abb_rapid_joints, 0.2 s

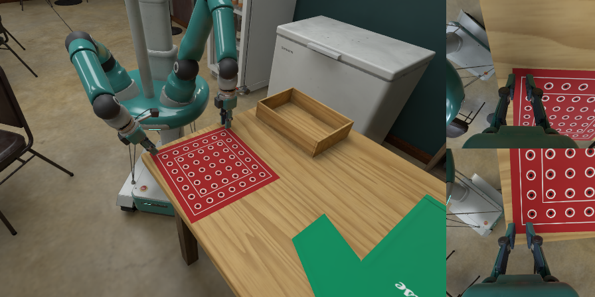R joints -33 63 62 9 70 -100, 472 172 835, -29 33 -90, 76 66 0, 20. L joints 38 -3 133 -25 40 -68, 266 407 831, 0 0 -100, 75 66 0, 20. Torso joints 432. Camera 1106 508 1470, -73 -9 -68, -15 99 3
T_ROB_R: MoveAbsJ [-32.7,62.8,62.0,9.4,69.7,-99.6], vmax, fine, tool0;
T_ROB_R: g_MoveTo 20.1;
T_ROB_L: MoveAbsJ [37.6,-2.8,133.3,-25.4,39.6,-68.3], vmax, fine, tool0;
T_ROB_L: g_MoveTo 20.0;
Set_torso [432.4];

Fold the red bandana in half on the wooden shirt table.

T_ROB_R: MoveAbsJ [-32.7,62.9,62.0,9.4,69.6,-99.6], vmax, fine, tool0;
T_ROB_L: MoveAbsJ [37.8,-2.7,133.3,-25.5,39.4,-68.2], vmax, fine, tool0;
